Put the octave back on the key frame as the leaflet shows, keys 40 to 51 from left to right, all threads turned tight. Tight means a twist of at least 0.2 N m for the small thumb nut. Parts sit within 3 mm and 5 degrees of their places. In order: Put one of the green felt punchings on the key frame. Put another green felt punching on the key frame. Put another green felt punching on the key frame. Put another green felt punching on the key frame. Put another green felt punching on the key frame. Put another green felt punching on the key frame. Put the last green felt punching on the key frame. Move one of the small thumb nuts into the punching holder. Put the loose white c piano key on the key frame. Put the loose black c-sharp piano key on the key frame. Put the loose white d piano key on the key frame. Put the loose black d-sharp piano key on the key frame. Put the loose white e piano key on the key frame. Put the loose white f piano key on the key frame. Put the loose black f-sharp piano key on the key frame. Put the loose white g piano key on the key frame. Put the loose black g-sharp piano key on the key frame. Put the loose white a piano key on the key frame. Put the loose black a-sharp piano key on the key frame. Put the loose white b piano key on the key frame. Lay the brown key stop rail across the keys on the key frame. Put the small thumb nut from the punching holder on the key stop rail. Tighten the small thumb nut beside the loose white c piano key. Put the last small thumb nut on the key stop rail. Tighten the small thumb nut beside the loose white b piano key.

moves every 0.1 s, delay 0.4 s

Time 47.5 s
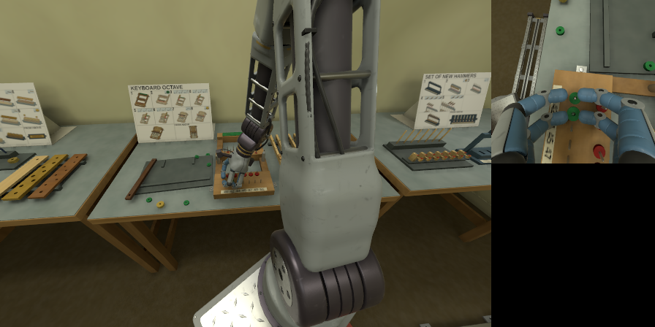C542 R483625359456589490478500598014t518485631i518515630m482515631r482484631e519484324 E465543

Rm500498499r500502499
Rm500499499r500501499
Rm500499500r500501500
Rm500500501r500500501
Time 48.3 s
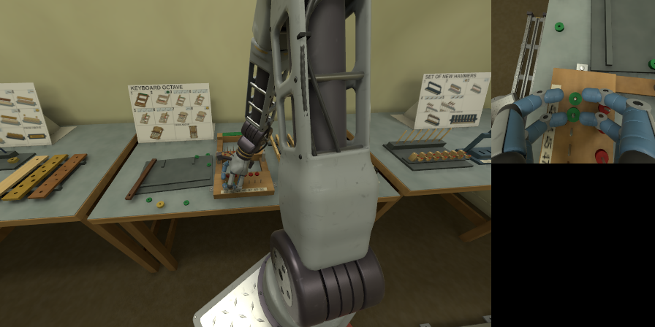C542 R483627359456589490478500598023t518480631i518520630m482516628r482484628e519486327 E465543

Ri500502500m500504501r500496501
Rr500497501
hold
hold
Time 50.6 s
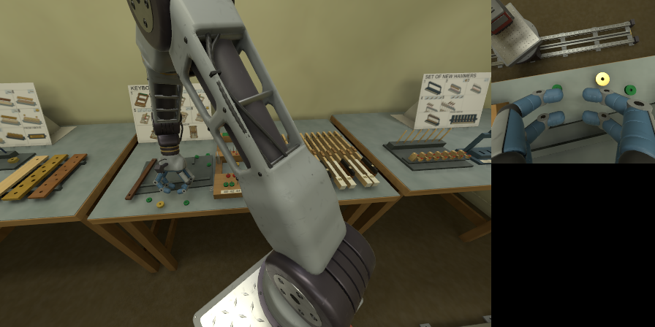C542 R432626348502593463400500497025t518480631i518521630m482520630r482480631e481499325 E465543

R484509496500488501500
R494511498500496501500
R499507500
hold
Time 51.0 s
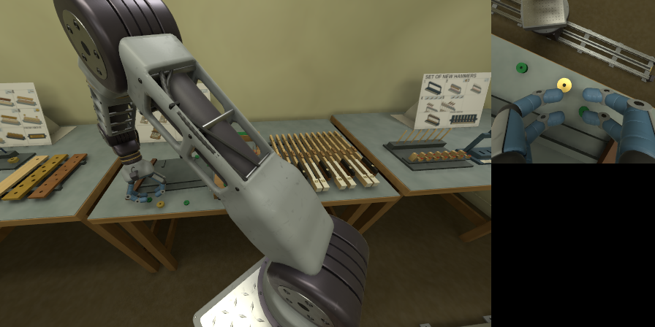C542 R412628343520594471416501445025t518480631i518521630m482520630r482480631e462510320 E465543

R500500500500500500500
hold
hold
R500505500
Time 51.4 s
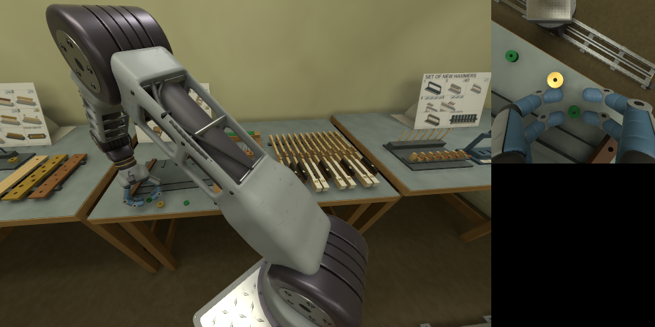C542 R409631342521594473421500439025t518480631i518521630m482520630r482480631e458514320 E465543

R500510501
R500512501
R499510500
R499507500
hold
Rm500501501
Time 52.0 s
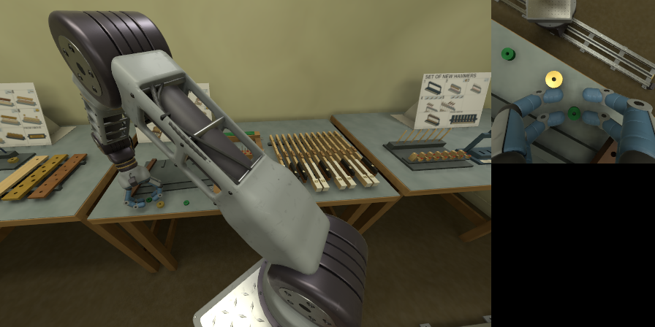C542 R409634342521594473421500439025t518480631i518521630m482520630r482480631e457515320 E465543

Rt500503500i500497500m500498501r500502501
Rt500505500i500495500m500496501r500504501
hold
Rt500504500i500495500m500496501r500504501
Rt500499499i500498499m500499500r500501500
Rt500501498i500496498m500497499r500504499
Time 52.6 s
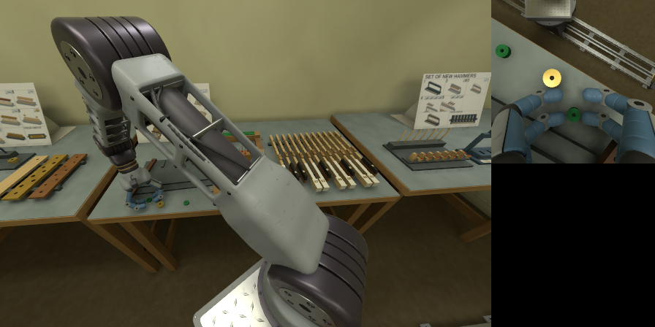C542 R409636342521594473421500439024t518480631i518520630m482520629r482480630e456517321 E465543

Rm500496499
Rt500503499i500496499r500505499
Ri500497499m500495499
Ri500497499r500506498
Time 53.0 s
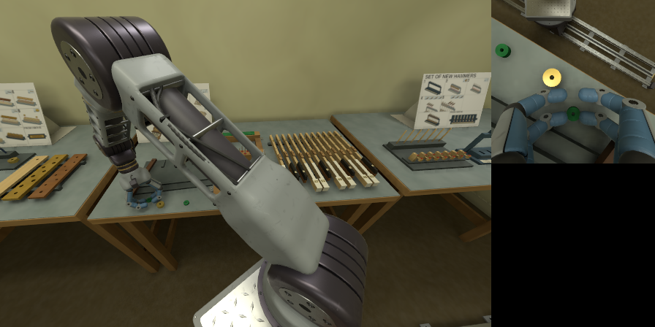C542 R409636343521594473421500439014t518484630i518514630m482516629r482484629e456517321 E465543

Rt500501500m500494498
Rt500502499i500497498m500493497r500507497
Rm500492497r500508497
Rt500502498i500497498m500491496r500509496
Rt500498502i500506503m500498501r500502501
Ri500506504m500498502
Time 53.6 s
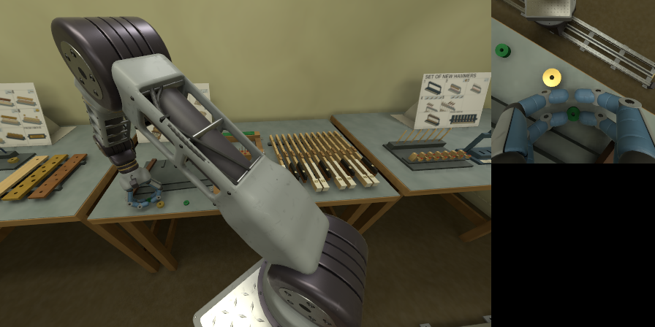C542 R409636343521594473421500439005t518488628i518509627m482516629r482484629e456517321 E465543

Ri500506504r500503502
Rm500497502
hold
R501500499r500504501
R502494499r500504500
R508488500500498500500
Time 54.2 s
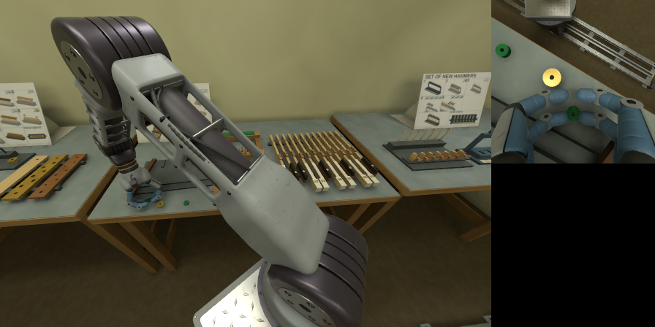C542 R409636343521594473421500439010t518487630i518513630m482515630r482484630e457517321 E465543

R518484503500496500500m500496498
R532485507500493500500r500504498
R548488509499489499500
R557489511499487500500m500495497r500504497
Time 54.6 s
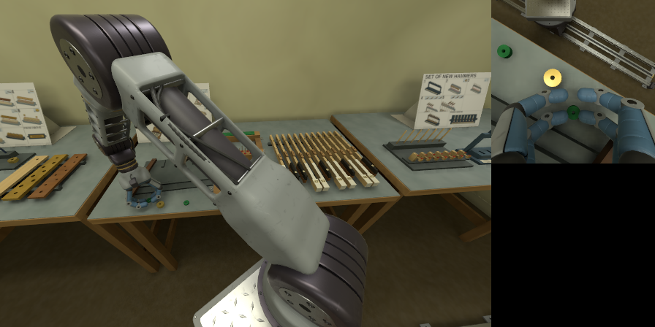C542 R409634342521594473421500439011t518486630i518514630m482515633r482485632e457516320 E465543

R560490512500486500500
R561490511500486499500m500495496
R561490511500486499500m500495496r500505496
R561490512500486500500
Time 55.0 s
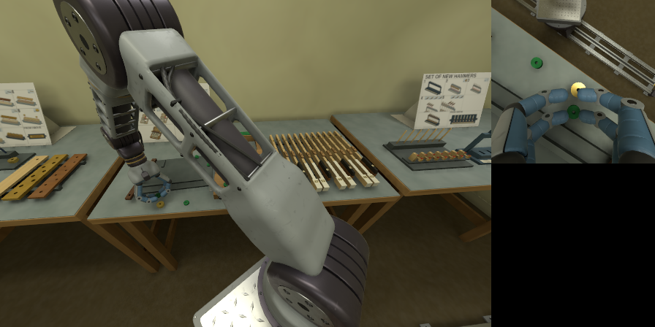C542 R422629345523594475427500431011t518486630i518514630m482516633r482485632e465507320 E465543

R561490512500486500500m500494496
R561491511500485499500r500506497
R561490511501485499500
R559490511501486499500
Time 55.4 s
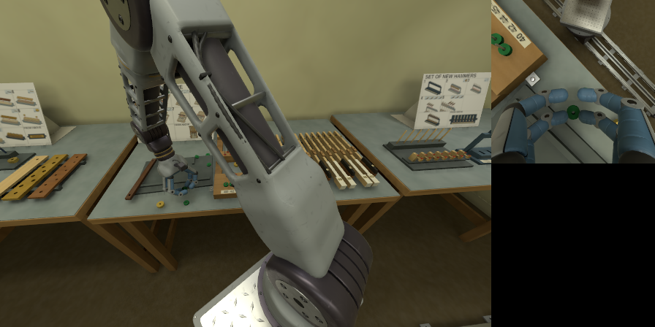C542 R448625350528594480443499418011t518486630i518514630m482515631r482485632e478497320 E465543

R556491511500488499500m500493496
R546494509500489499500r500507496
R535497507500492499500
R522502504501495499500r500508496
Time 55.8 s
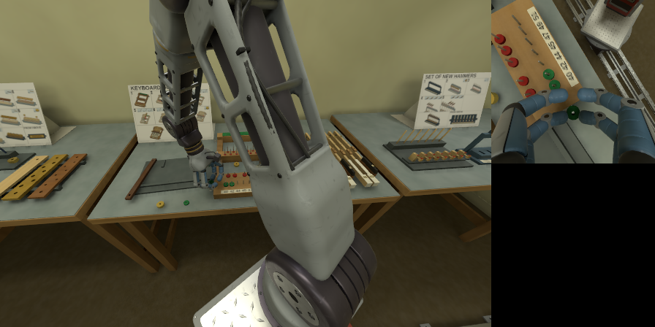C542 R475621355531594487461499408011t518486630i518514630m482515631r482484631e493488318 E465543

R510508502m500492496
R502508501500499500500
hold
Rr500509496
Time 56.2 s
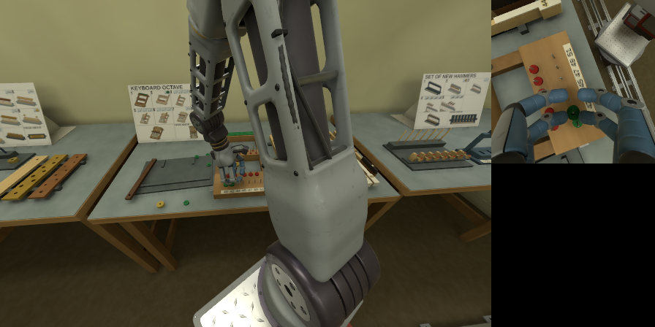C542 R496618359533594492477500403011t518486630i518514630m482515631r482484631e504484317 E465543

Rm500491496
hold
hold
R499504500r500510495
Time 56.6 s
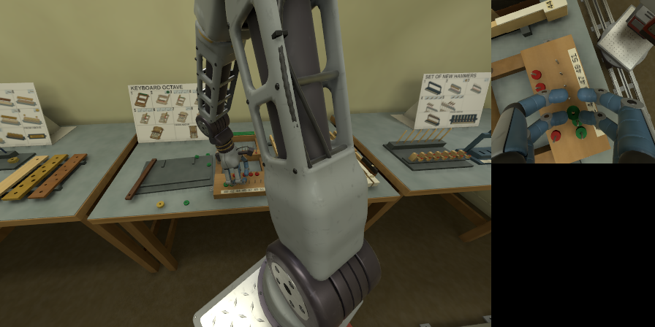C542 R498621359533594492478500402011t518486630i518514630m482515631r482484631e504485318 E465543

R498507500
R499511501m500490495
R500513501t500498500i500502500m500492495r500508495
R500513500t500494500i500506500m500496495r500505495
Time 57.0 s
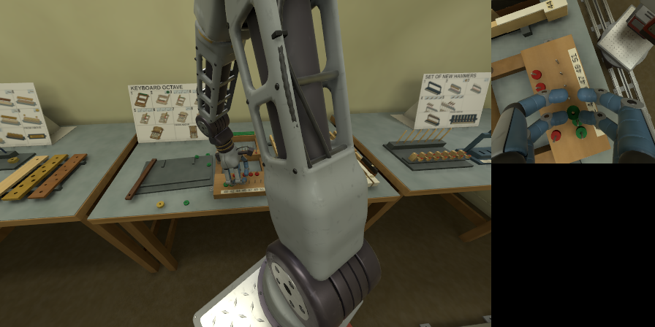C542 R497621359533594492478500402011t518486630i518514630m482515631r482484631e504485318 E465543

R500510500r500504495
R500506500m500497496r500503496
Rm500497497r500502497
Rm500498498r500501498
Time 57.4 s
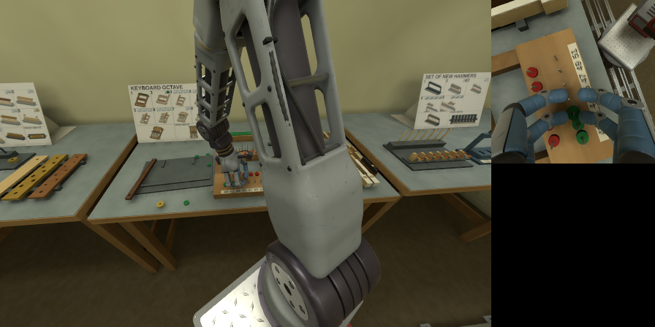C542 R497626360533594492478500402013t518485630i518515631m482516631r482485631e502487321 E465543

Rm500499499r500501499
Rm500499500r500501500
Rm500500501r500500501
Rm500501501r500499501
